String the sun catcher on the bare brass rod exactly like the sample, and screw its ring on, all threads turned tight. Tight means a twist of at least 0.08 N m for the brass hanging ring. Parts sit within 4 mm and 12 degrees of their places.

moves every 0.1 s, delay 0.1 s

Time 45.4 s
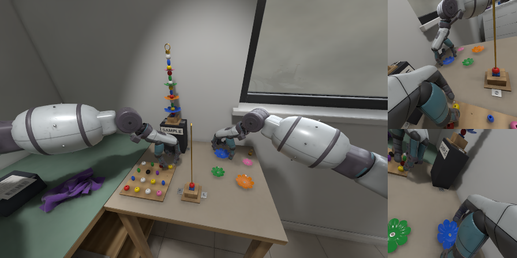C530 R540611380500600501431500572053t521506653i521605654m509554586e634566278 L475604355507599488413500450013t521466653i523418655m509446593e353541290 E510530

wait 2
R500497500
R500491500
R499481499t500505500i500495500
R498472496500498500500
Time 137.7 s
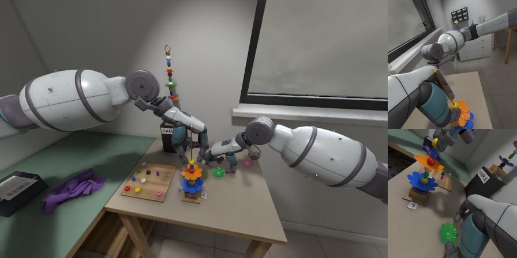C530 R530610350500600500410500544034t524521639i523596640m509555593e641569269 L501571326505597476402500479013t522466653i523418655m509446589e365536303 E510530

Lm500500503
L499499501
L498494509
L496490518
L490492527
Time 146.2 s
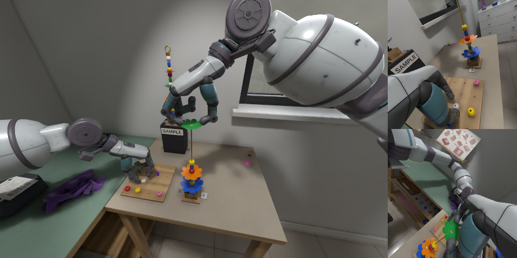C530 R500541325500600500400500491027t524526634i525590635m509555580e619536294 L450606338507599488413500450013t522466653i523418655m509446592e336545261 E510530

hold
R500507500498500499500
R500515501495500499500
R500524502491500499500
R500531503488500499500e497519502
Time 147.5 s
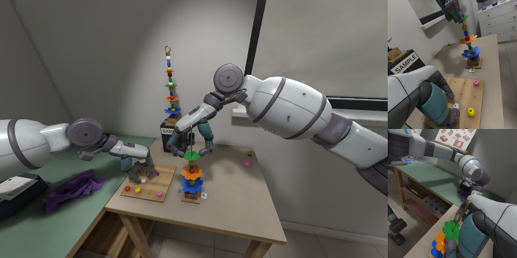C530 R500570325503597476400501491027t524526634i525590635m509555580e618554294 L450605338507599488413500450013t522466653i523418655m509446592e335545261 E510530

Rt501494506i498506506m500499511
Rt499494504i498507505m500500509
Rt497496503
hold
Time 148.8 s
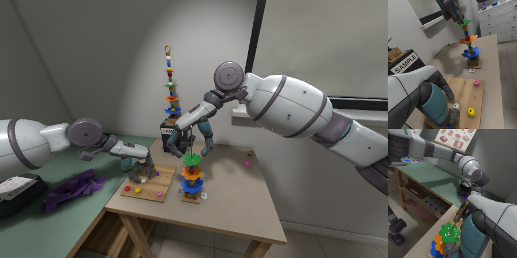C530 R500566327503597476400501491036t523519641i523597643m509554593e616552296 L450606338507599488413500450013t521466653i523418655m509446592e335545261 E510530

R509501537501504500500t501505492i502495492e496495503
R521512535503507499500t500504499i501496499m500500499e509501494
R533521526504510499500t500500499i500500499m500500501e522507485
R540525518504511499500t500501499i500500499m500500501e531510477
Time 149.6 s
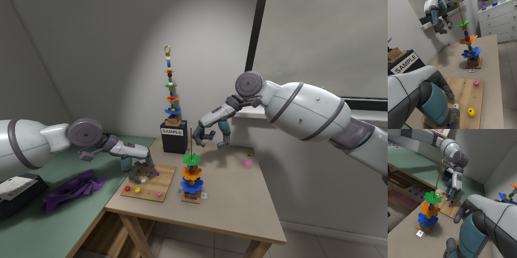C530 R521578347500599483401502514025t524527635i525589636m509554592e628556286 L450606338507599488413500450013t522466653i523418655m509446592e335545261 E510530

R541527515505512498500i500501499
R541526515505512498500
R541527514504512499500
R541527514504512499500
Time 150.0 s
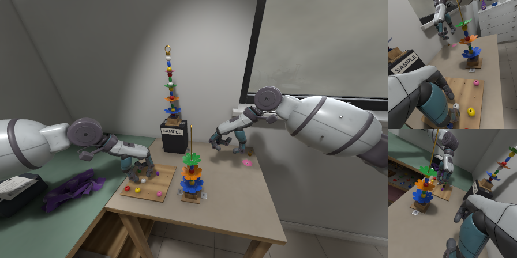C530 R539590354500599490405503532028t524525633i525592635m509554593e639559274 L450605338507599488413500450013t522466653i523418655m509446592e335545261 E510530

R541528515505512499500
R540527515505512499500e517505475
R539526514504512498500
R535526513504510498500
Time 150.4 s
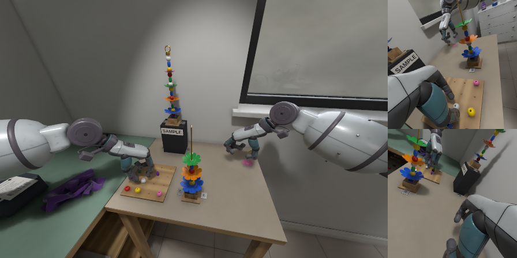C530 R557602361499600496413501549028t524525633i524592635m509554593e647563263 L450605338507599488413500450013t522466653i523418655m509446592e335545261 E510530

R526524509503506499500
R516520506
R507511503
R502504501
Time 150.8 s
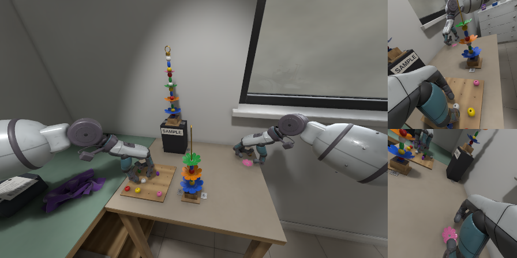C530 R569612365500600499418501557028t524525633i524592635m509554593e650566257 L450606338507599488413500450013t522466653i523418655m509446592e335545261 E510530

hold
hold
hold
L500502500
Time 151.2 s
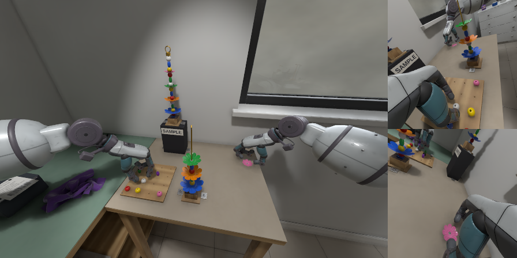C530 R569613365501600500418501557028t524525633i524592635m509554593e650567257 L450606338507599488413500450013t522466653i523418655m509446592e335545261 E510530

L500505500
L500506500
L500506500
L500506500
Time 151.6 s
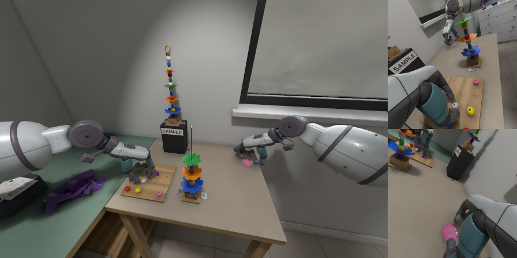C530 R569613365501600500418501557028t524525633i524592635m509554593e650566257 L450608338507599488413500450013t522466653i523418655m509446592e336545261 E510530

L500506500
L500505500
L500505500
L500506500
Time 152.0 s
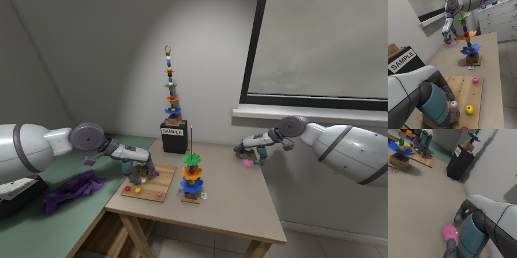C530 R569613365501600500418501557028t524525633i524592635m509554593e650566257 L450610338507599488413500450013t522466653i523418655m509446592e336546261 E510530

L500506500
L500500500
hold
hold
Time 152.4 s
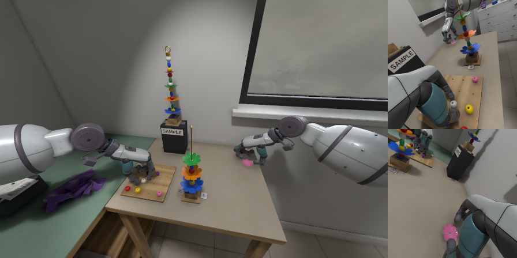C530 R569613365501600500418501557028t524525633i524592635m509554593e650566257 L450610338507599488413500450013t521466653i523418655m509446592e336546261 E510530

hold
hold
hold
Lt500498500i500503500
Lt500496500i501505500
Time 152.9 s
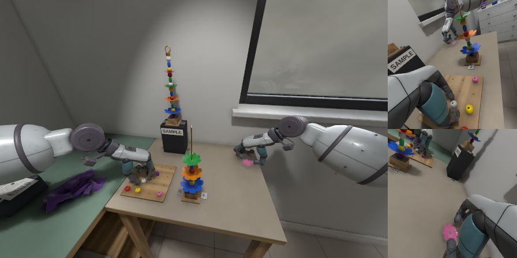C530 R569613365501600500418501557028t524525633i524592635m509554593e650566257 L450610338507599488413500450013t521465653i523418655m509446592e336546261 E510530

hold
Lt500496500i501505500
Lt500496500i500504500
Li500505500
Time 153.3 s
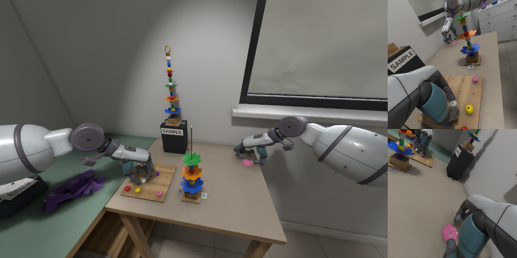C530 R569613365501600500418501557028t524525633i524592635m509554593e650566257 L450610338507599488413500450006t522462653i524424655m509446592e336546261 E510530

Lt500499499i500502499
Lt500494498i501506498m500500498
Lt501489497i502511496m500501496
Lt501488497
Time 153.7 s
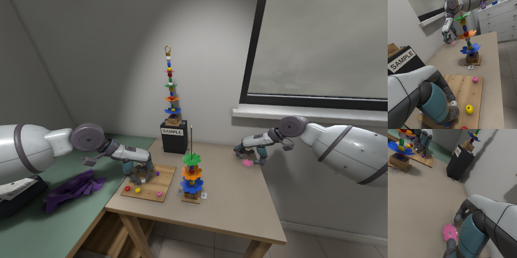C530 R569613365501600500418501557028t524525633i524592635m509554593e650566257 L450610338507599488413500450004t522460653i524426655m509446591e336546261 E510530

Lt501488497i502511497m500500496
Lm500500496
Li502512497m500500496
Lm500500496
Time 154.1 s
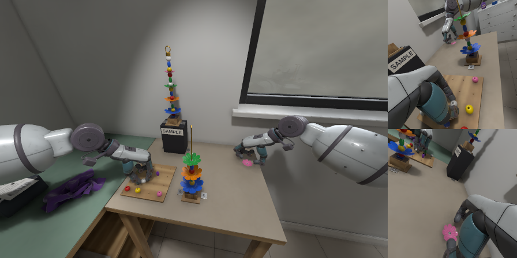C530 R569613365501600500418501557028t524525633i524592635m509554593e650566257 L450610338507599488413500450002t522459653i524426655m509446586e336546261 E510530

hold
Lm500500496
hold
L500499500
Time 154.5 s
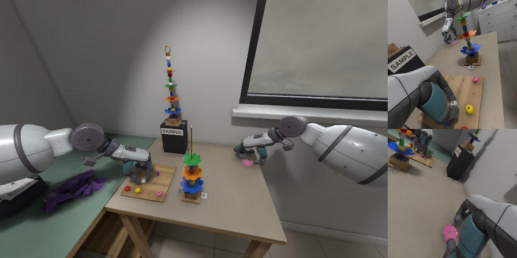C530 R569613365501600500418501557028t524525633i524592635m509554593e650566257 L450610338507599488413500450002t522459653i525427655m509446581e336546261 E510530

L500495500i501511496m500499498
L501487500
L502478500
L506469498500502500500
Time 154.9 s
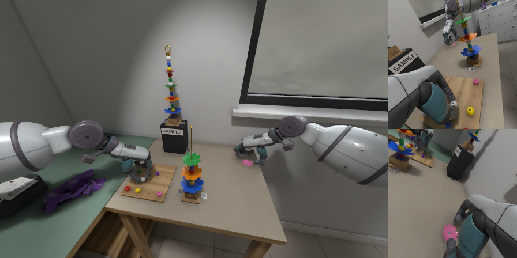C530 R569613365501600500418501557028t524525633i524592635m509554593e650566257 L450606338507599488413500450003t522459653i524427655m509445579e336546261 E510530

L514459496500504500500
L521453495500506500500
L524452495499506500500e510492523
L524452495499506500500e511490524
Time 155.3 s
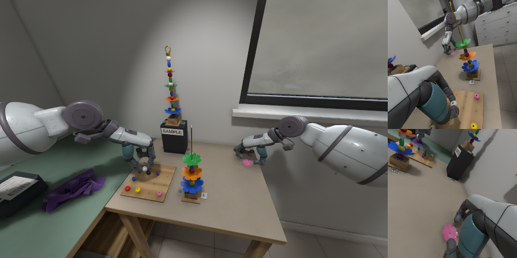C530 R569613365501600500418501557028t524525633i524592635m509554593e650566257 L457588336507599488410501456003t522459653i524427655m509445579e337544265 E510530

L523451495500506501500e514489526
L523451495500506500500e515490527
L523452495500507500500e517488528
L523453495499507500500e519487529
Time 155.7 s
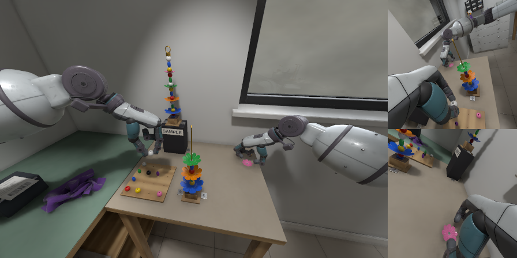C530 R569613365501600499418501557028t524525633i524592635m509554593e650566257 L467567334505599488407500464003t522459653i524427655m509445579e343539276 E510530

L524451495499506500500e521482529
L524453494499506500500
L523451495500506500500
L526455494500506500500
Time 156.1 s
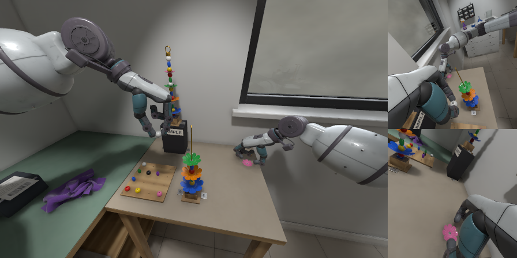C530 R569613365501600500418501557028t524525633i524592635m509554593e650567257 L477546332504599487404500473003t522459653i524427655m509445579e352533288 E510530

L533461493500505500500e530478529
L540472491500504500500e531479528
L544485490e532484527
L538498492e525492521
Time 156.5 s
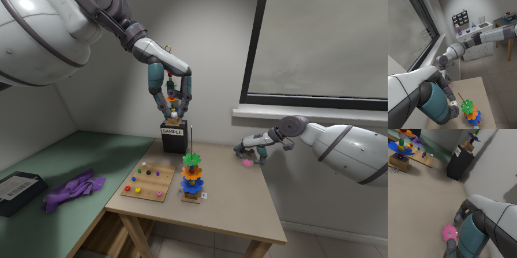C530 R569613365501600499418501557028t524525633i524592635m509554593e650566257 L492530328502599487402500480003t522459653i524427655m509445579e364523301 E510530

L523507495
L509511497
L502506499
hold
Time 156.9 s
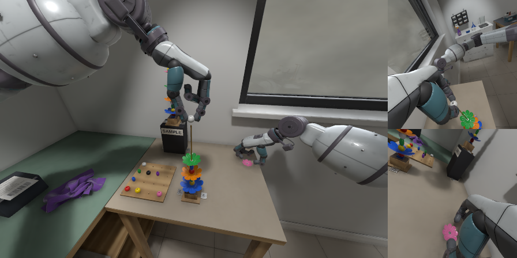C530 R569613365501600500418501557028t524525633i524592635m509554593e650567257 L501533326502599487402500480003t522459653i524427655m509445579e372522307 E510530

hold
hold
L500502500
L500503500
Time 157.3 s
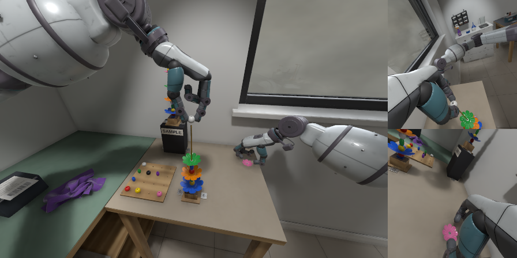C530 R569613365501600500418501557028t524525633i524592635m509554593e650567257 L501533326503599487402500480003t522459653i524427655m509445579e371523307 E510530

L500505500
L500505500
L500506500
L500506500
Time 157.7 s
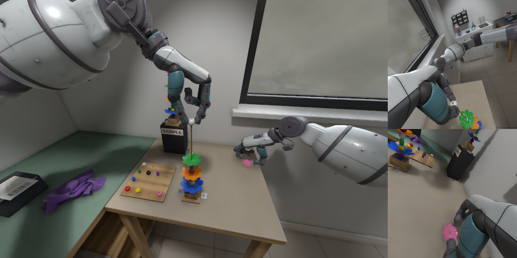C530 R569613365501600500418501557028t524525633i524592635m509554593e650567257 L501535326503599487402500480003t522459653i524427655m509445579e371523307 E510530

L500505500
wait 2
L500500500
hold
L500503500499500500500
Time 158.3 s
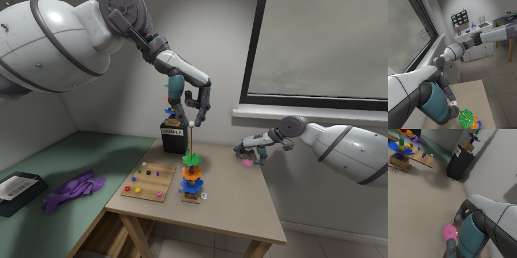C530 R569613365501600500418501557028t524525633i524592635m509554593e650567257 L501537326503599487402500480003t522459653i524427655m509445579e371524306 E510530

L500511501498500500500
L500519501497500499500
L500526501496500499500e494512497
L499530502495500499500e495512497
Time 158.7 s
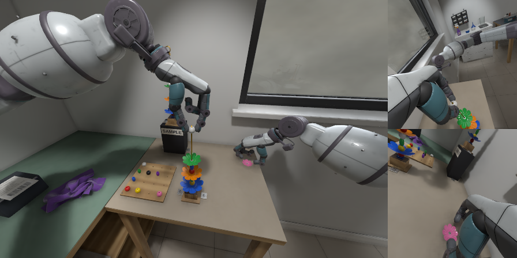C530 R569613365501600500418501557028t524525633i524592635m509554593e650567257 L501545326504598482402500480003t522459653i524427655m509445579e370529306 E510530

L500531501495500499500
L500532501496500499500
L500530501498500499500
L499528500
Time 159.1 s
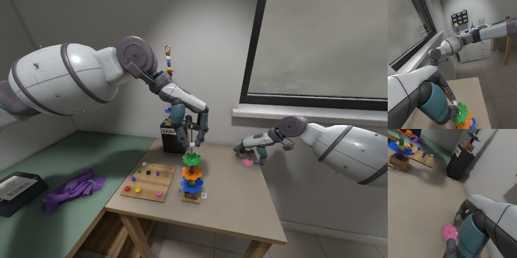C530 R569613365501600500418501557028t524525633i524592635m509554593e650566257 L501556326505597477402500480003t522459653i524427655m509445579e368533305 E510530

L500523500
L500516500500500500500t500493498i501507498m500499500e498503498
L500508500t500499500i500501500m500499500
Lt500501500i500499500m500501500
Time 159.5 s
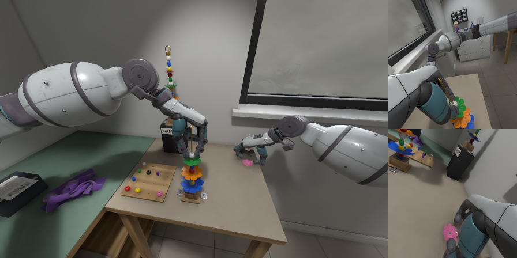C530 R569613365501600500418501557028t524525633i524592635m509554593e650566257 L501565326505597476402500480004t522460653i524426655m509445579e367538304 E510530

Lm500501500
Lt500501500i500499500
hold
Lt500504500i499496500
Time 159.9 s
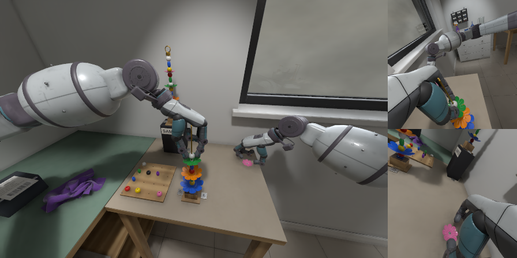C530 R569613365501600500418501557028t524525633i524592635m509554593e650566257 L501565326505597477402500480006t522462653i524424655m509445579e366538304 E510530

Lt500505500i499494500m500502504
Lt500504500m500501508
Lt500501500
hold
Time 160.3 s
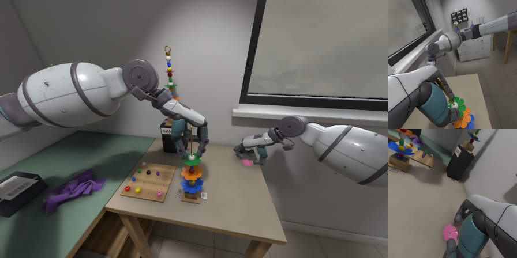C530 R569613365501600500418501557028t524525633i524592635m509554593e650566257 L501565326505597477402500480013t521466653i523419655m509447585e366538304 E510530

Lm500500503
hold
Lm499500503
Lm499500503
hold
Lm500499502
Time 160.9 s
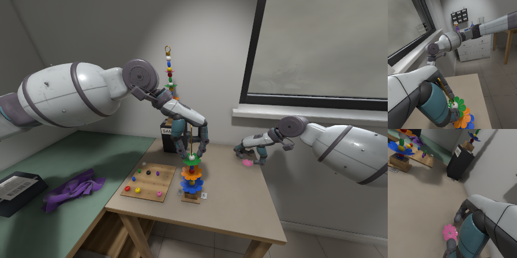C530 R569613365501600500418501557028t524525633i524592635m509554593e650566257 L501565326505597477402500480013t521466653i523418655m508447590e366538304 E510530

L500496501m500499502
L499487505m500499502
L497481513
L492485527
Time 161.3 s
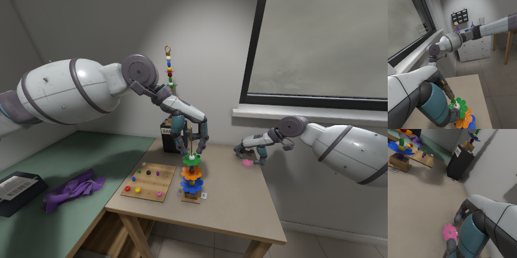C530 R569613365501600500418501557028t524525633i524592635m509554593e650566257 L501561328505597477402500480013t521466653i523418655m508446593e367537305 E510530

L484498535500499500500
L472514529501496501500e485506487
L461525518502493501500e474507475
L457529510502493501500e468508468
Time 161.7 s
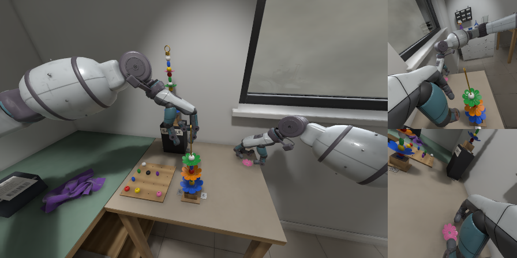C530 R569613365501600499418501557028t524525633i524592635m509554593e650566256 L489565340505597478403500474013t521466653i523418655m508446593e362539300 E510530

L457531508503493501500
L458533508503493501500
L458533508502493501500
L458532508502493501500
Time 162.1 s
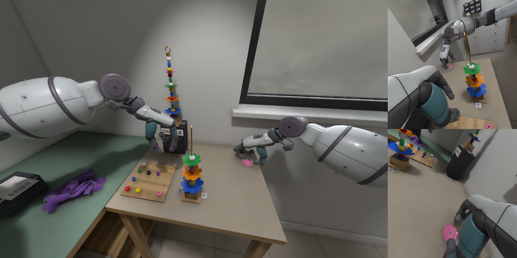C530 R569613365501600500418501557028t524525633i524592635m509554593e650567257 L473577344507598482406500465013t521466653i523418655m508446593e352542289 E510530

L458531508503493501500
L458532508502493501500
L459532508502493501500
L461531508502493501500e484499470
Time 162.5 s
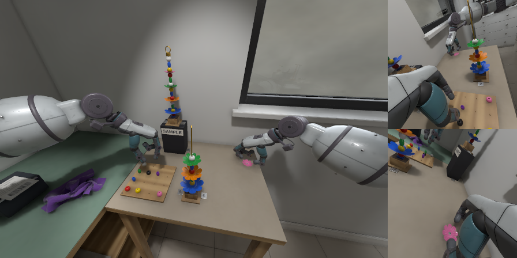C530 R569613365501600500418501557028t524525633i524592635m509554593e650567257 L455591348507599485410500456013t521466653i523418655m508446593e342546275 E510530

L465529507502495501500
L475525505
L485520503
hold
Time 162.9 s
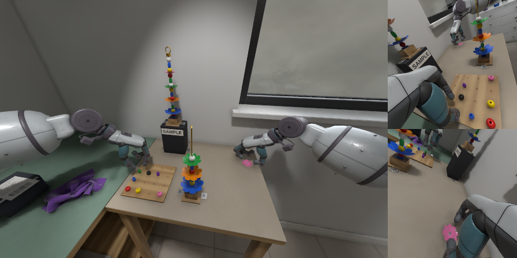C530 R569614365501600500418501557028t524525633i524592635m509554593e650567257 L442603351507599487413500450013t521466653i523418655m508446593e337546265 E510530

L499502501
hold
hold
Re501505501 L500506499e499507500
L500513499
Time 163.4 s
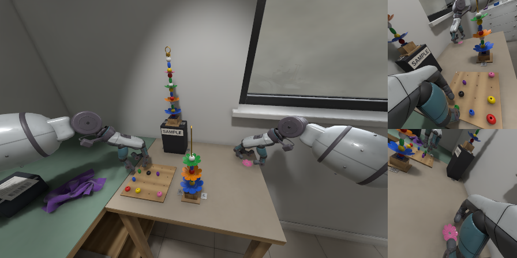C530 R569614365501600500418501557028t524525633i524592635m509554593e650567257 L441605351507599488413500451013t521466653i523418655m508446593e337547264 E510530

L500514500
L500509501
L500508499
L500504500
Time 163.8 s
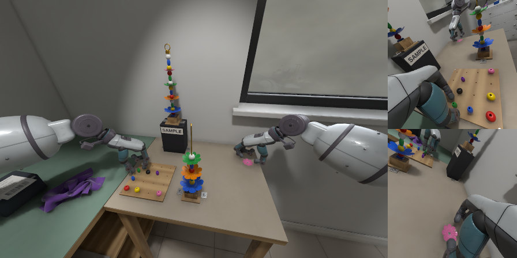C530 R569611365501600500418501557028t524525633i524592635m509554593e650566257 L441608350507599488413500451013t521466653i523418655m508446593e337547263 E510530

hold
hold
Lt500499500i500503500
Lt500495500i501506500
Li501506500
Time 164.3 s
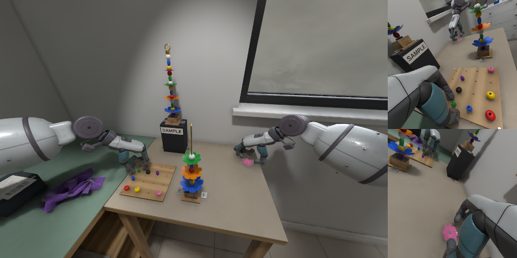C530 R569612365501600500418501557028t524525633i524592635m509554593e650566257 L441609350507599488413500451013t522465653i523419655m508446593e337547264 E510530

Lt500496500i501506500
Lt500496500i501506500
Lt500496500i501506500
Lt500496500i501506500
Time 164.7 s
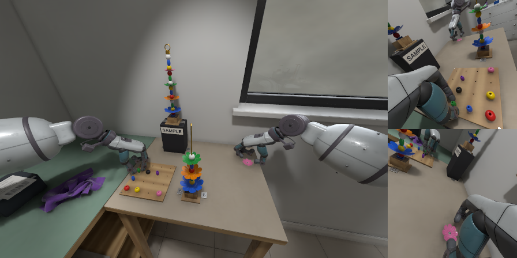C530 R569612365501600500418501557028t524525633i524592635m509554593e650566257 L441609350507599488413500451003t522460653i524427655m508446593e337547264 E510530

Lt500498499i500504498
Lt500493498i501508497m500500497
Lt501488496i502512495m500501496
Lt501487496m500500496
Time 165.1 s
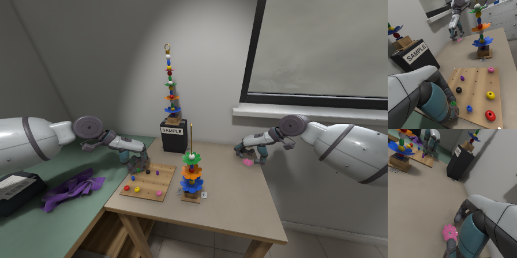C530 R569612365501600500418501557028t524525633i524592635m509554593e650566257 L441609350507599488413500451001t522459653i524430655m508446592e337547264 E510530

Lt501487496i502512496m500500496
Lm500500496
Lm500500496
Li502513496m500500496
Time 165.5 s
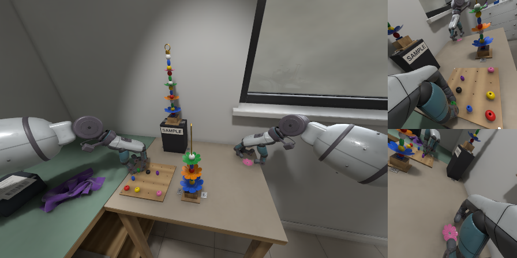C530 R569612365501600500418501557028t524525633i524592635m509554593e650566257 L441609350507599488413500451000t522458653i525430655m508446587e337547264 E510530

hold
Lm500500496
hold
L500496500
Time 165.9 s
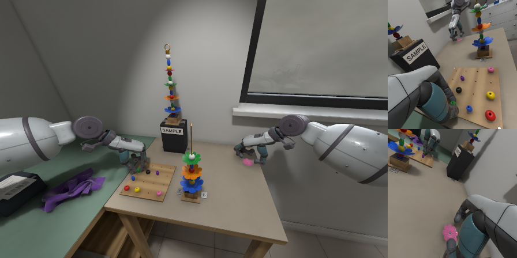C530 R569612365501600500418501557028t524525633i524592635m509554593e650566257 L441609350507599488413500451000t522458653i525430655m508446582e337547264 E510530

L500491500m500499498
L501483499
L503476498
L512467495500502500500
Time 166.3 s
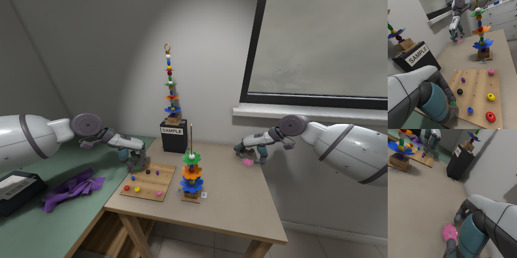C530 R569612365501600500418501557028t524525633i524592635m509554593e650566257 L441605350507599488413500451000t522458653i525430655m508445579e337547263 E510530

L521460492500504500500
L526457490500505501500
L527457489500506501500e508492518
L527457489500506500500e510490520
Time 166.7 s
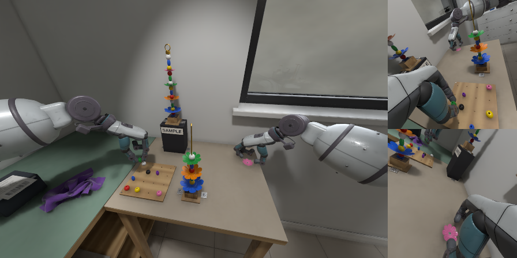C530 R569612365501600500418501557028t524525633i524592635m509554593e650566257 L448589347506599488411500455000t522458653i525430655m508445579e339545268 E510530

L527457489499505500500e512490522
L527457489499505500500
L527457489499506500500
L527458489500506500500
